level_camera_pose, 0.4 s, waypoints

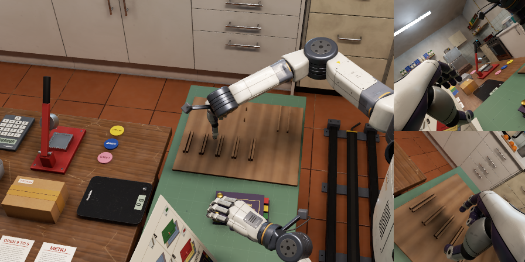R 8 1146 1170, 0 100 0, -11 0 99, 48, tips 16 4 123, 15 90 124, 7 44 74, -10 40 66, -21 39 59. L 32 1116 792, -56 72 42, 57 69 -44, 60, tips 15 -9 124, 21 -85 125, 4 -84 125, -13 -85 122, -27 -87 109. Base. Camera 1304, -3 71 71, 100 4 0
R502786543500600500489500599048t500500500i500500500m500500500r500500500l500500500 L508779448444572542557569456060t500500500i500500500m500500500r500500500l500500500 B500500500

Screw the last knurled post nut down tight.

done
